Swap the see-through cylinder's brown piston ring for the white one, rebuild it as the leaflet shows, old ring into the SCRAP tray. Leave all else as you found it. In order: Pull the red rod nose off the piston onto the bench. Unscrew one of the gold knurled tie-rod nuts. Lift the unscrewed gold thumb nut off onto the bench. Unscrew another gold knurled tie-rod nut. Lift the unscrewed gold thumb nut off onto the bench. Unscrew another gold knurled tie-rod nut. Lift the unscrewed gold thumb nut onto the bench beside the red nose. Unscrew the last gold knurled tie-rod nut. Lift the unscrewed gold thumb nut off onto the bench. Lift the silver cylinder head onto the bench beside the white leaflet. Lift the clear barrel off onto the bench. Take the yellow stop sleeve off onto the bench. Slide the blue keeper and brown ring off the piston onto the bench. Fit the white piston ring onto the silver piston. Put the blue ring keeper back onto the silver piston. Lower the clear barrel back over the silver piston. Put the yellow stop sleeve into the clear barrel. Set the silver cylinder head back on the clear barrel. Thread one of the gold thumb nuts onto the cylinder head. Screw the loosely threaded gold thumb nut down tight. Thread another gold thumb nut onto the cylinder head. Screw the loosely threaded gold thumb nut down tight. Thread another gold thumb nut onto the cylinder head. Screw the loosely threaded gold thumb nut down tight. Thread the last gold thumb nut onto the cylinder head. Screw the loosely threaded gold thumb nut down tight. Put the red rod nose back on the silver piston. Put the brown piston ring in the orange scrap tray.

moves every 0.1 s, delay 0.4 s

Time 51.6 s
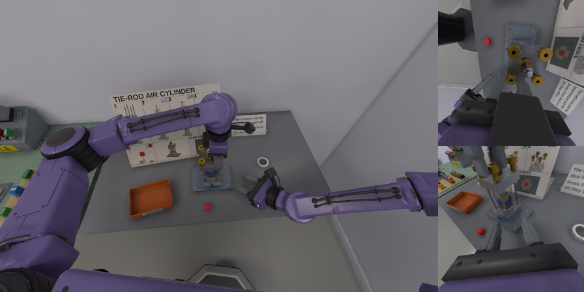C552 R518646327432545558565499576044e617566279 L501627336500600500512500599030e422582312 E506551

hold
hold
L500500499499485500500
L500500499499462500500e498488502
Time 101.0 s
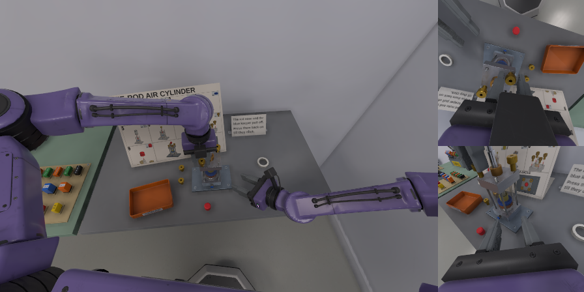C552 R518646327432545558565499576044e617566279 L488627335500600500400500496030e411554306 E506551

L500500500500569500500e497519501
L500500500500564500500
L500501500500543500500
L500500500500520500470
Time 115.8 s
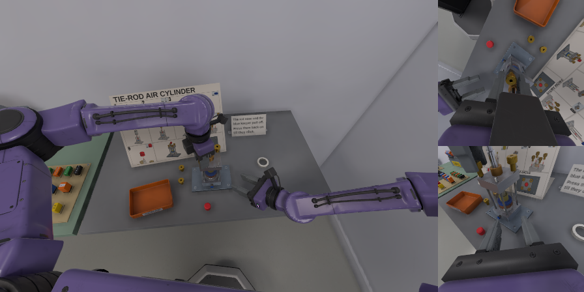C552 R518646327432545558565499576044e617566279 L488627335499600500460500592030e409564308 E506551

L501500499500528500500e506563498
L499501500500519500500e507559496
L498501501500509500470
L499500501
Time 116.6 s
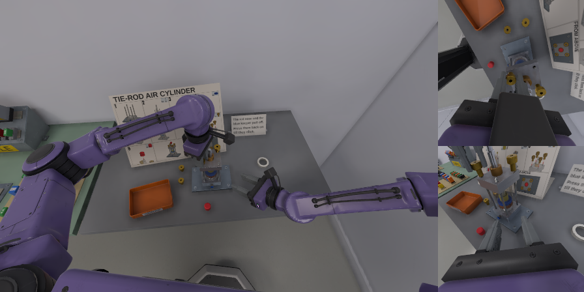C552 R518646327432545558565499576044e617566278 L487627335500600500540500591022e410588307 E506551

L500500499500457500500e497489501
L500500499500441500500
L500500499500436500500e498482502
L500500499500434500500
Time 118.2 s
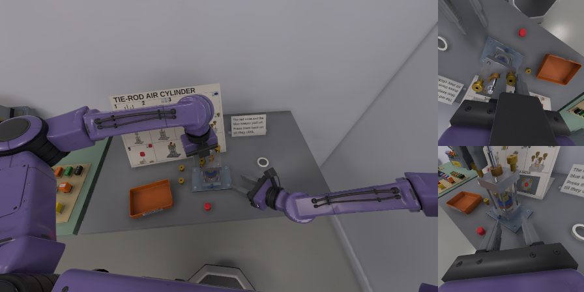C552 R518646327432545558565499576044e617566279 L488627335500600500412500452022e408570308 E506551

L500500499500435500500e505483499
L500500499500434501500
L500500499500434500500e506482498
L500500499500435500500
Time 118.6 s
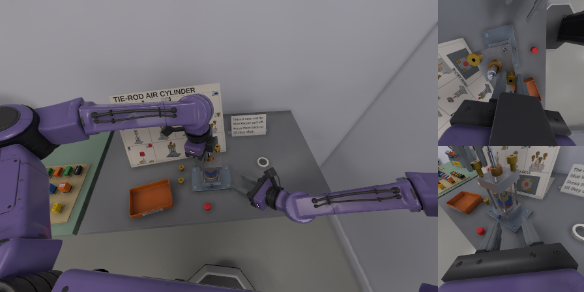C552 R518646327432545558565499576044e617566278 L488627335500600500479500402022e409562307 E506551

L500500499500435500500e506482497
L500500499500435500500
L500500499500434500500e508480496
L500500499500434500500e509481496
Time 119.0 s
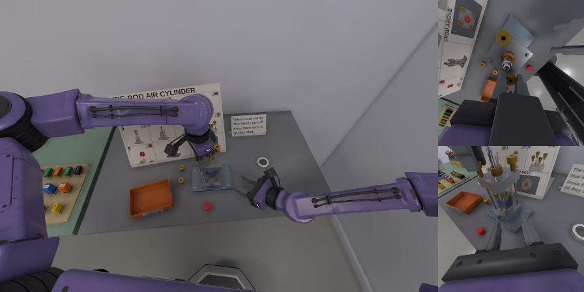C552 R518646327432545558565499576044e617566278 L488627335500600500560500420022e410555306 E506551

L500500499500434500500
L500500499500435500500e512479495
L500500499500435500500
L500500499500435500500e514478493
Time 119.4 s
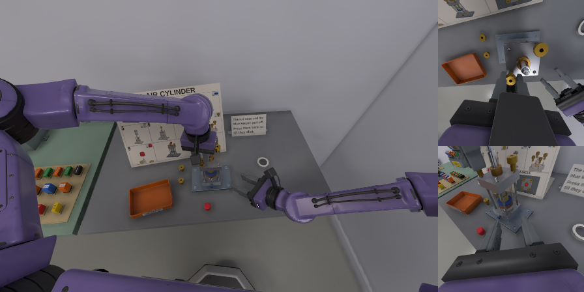C552 R518646327432545558565499576044e617566278 L488627335500600500600500494022e413547305 E506551

L501500498500435500500e522471489
L501500498499435501500e539457481
L501500498500436501500e557448472
L500498499500453501500e550459473
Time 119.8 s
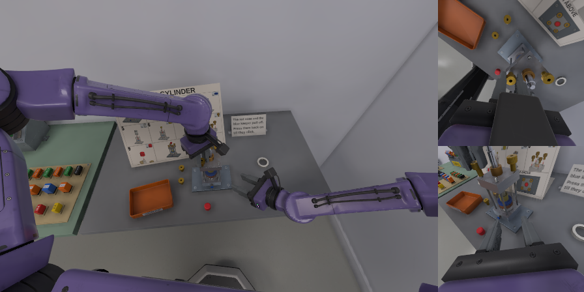C552 R518646327432545558565499576044e617566279 L488627335500600500570500571022e417539303 E506551

L500496499501476500500
L500496500e511491491
hold
L500499500
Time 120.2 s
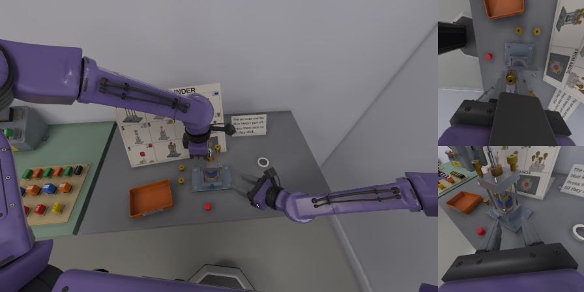C552 R518646327432545558565499576044e617566278 L488627334500600499494501600022e430525296 E506551

hold
hold
hold
L500486500500501500500e503491491
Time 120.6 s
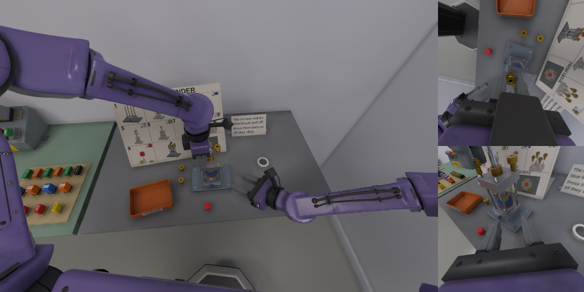C552 R518646327432545558565499576044e617566278 L488626335500600500482500598022e438519292 E506551

L499474499500505500500e506484482
L499473495500520500500e499486483
L498484490500538501500e486497494
L497494488500551500500e474506504
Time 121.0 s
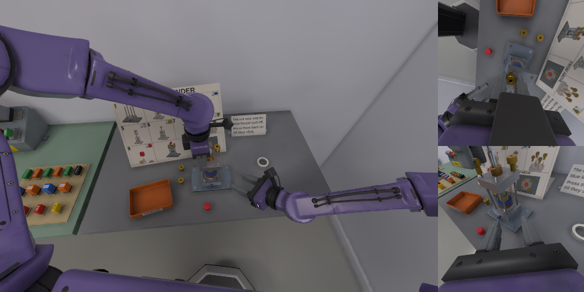C552 R518646327432545558565499576044e616566279 L487625335500600500483500598022e438519292 E506551

L496501489499557500500e470512510
L495508488499559500500e471516513
L496515486499560500500e474520515
L497522485500560500500e476523517
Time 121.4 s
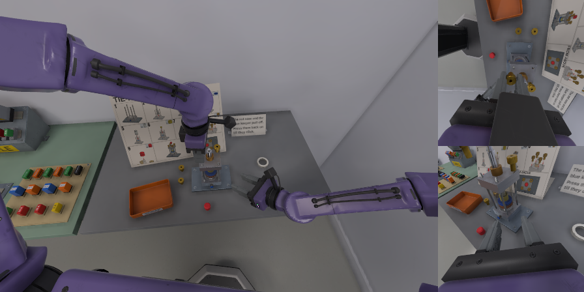C552 R518646327432545558565499576044e616566279 L487617333499600501515499599022e436514287 E506551

L497527484500559500500e479526518
L496532484500559500500e481529519
L495534484499559500500e483531518
L495535484500560500500e486532517
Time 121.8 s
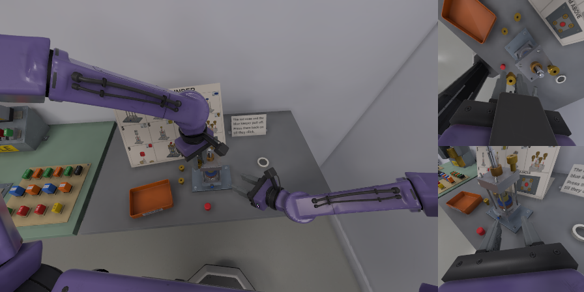C552 R518646327432545558565499576044e617566278 L486621328500600500580500560022e426520291 E506551

L495535483500560500500e487532516
L496536482500560500500e489532515
L496536483500560500500e491532514
L495536484500559500500e493531512
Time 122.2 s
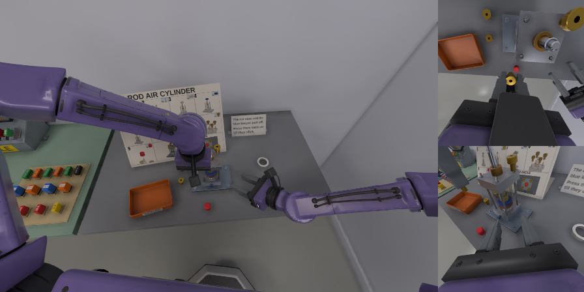C552 R518646327432545558565499576044e617566278 L484633322500600500599500486022e419530298 E506551

L495535485500557500500e495529510
L496537487500544500500e499529510
L498536491500529500500
L499530496500514500500
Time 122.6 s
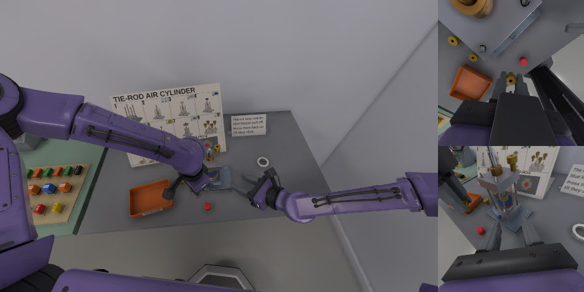C552 R518646327432545558565499576044e617566279 L482647316500600500560500420022e414543304 E506551

L500522499
L500512500
hold
L500500499500500500500
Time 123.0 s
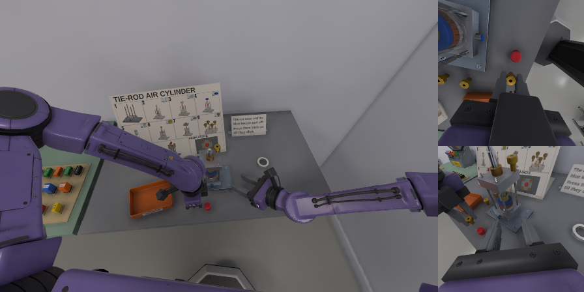C552 R518646327432545558565499576044e617566279 L481661311499600500511500401022e414554308 E506551

hold
hold
L500500500500500500513
hold
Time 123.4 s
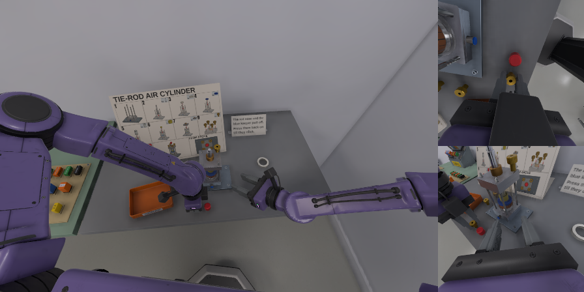C552 R518646327432545558565499576044e617566279 L481665311500600500509500400022e416557309 E506551

hold
hold
L501493501500503500500
L503480502500508500500e495491496
L510470505500520500500e497489496
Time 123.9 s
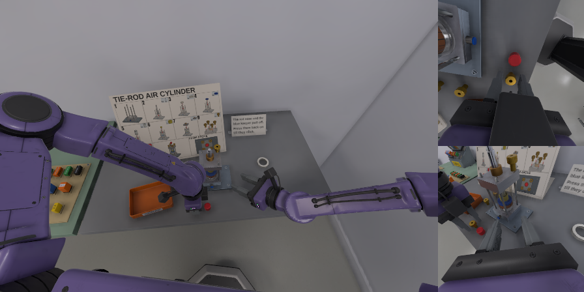C552 R518646327432545558565499576044e617566279 L481665311500600500509500400035e416557309 E506551

L519466508500537500500e502490498
L525466510500550500500e508494501
L528466512500557500500e511498503
L529466512499559500495e512499504
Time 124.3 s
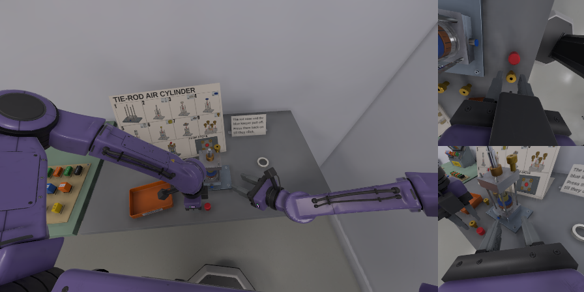C552 R518646327432545558565499576044e617566278 L482660311500600500502500400035e415556309 E506551

L529467513499559500500e513501505
L528467513500559500500e513503505
L526468514500559500500e513504505
L522469517500560500500e511507505
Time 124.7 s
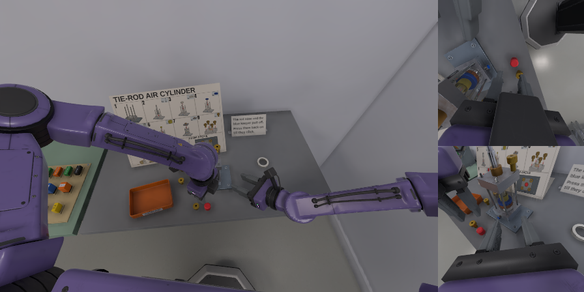C552 R518646327432545558565499576044e617566279 L491647315500600500442500419035e417553309 E506551

L517472521500560499500e508508504
L511475525500559499500e505512504
L505477530500559500500e502515504
L499479534500559500500e499516503
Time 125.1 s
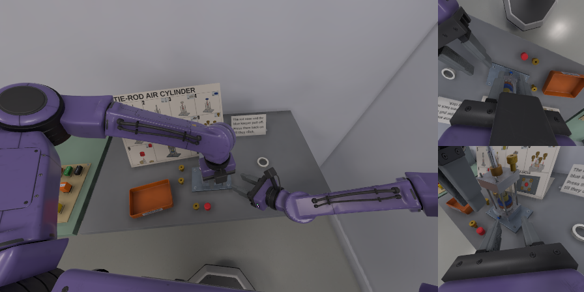C552 R518646327432545558565499576044e617566279 L501635321499600500401499483030e422554311 E506551

L494482537500559500500e499517503
L490485539500558500500e498517502
L488486540500557500500e499518502
L489495534500549500500
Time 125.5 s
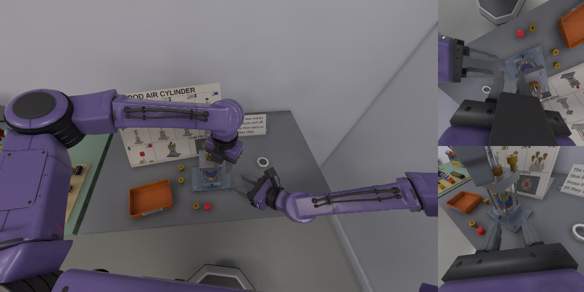C552 R518646327432545558565499576044e617566279 L505625330499600500418500557030e424558312 E506551

L493509524500534500500
L496521513501519500500
L499524505
L499519501
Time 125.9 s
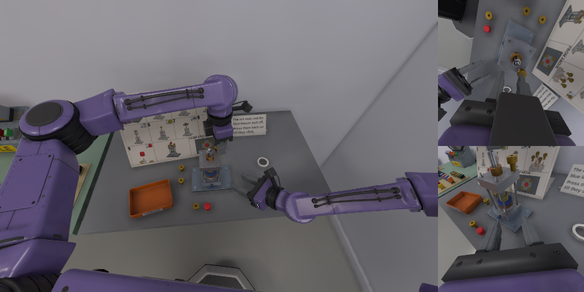C552 R518646327432545558565499576044e617566279 L502619345500600499479500598030e424564313 E506551

L500511499500500500500
hold
hold
L500500500500500500470
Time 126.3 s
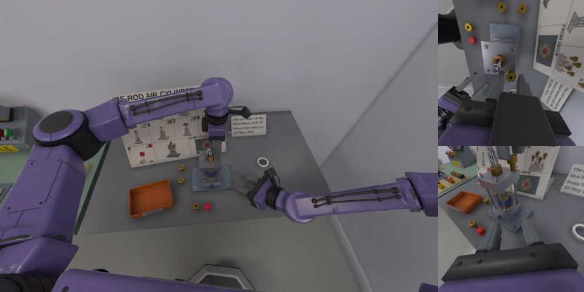C552 R518646327432545558565499576044e617566278 L500626350499600500503500600030e425571314 E506551

hold
hold
hold
hold
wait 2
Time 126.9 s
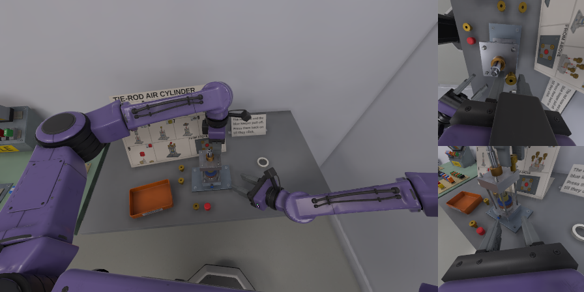C552 R518646327432545558565499576044e617566279 L500628350500600500503500600030e425572314 E506551

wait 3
L500499499500475500500e498495499
L500499499501450500500
L500499499501434500500e500482499
L500499499501432500500
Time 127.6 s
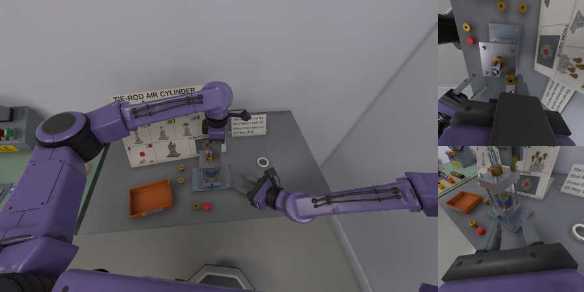C552 R518646327432545558565499576044e617566278 L500628350500600500503500600022e425572314 E506551

L500499499500432500500e503481499
L500499499500432500500
L500499499500431500500e503482498
L500499499500431500500
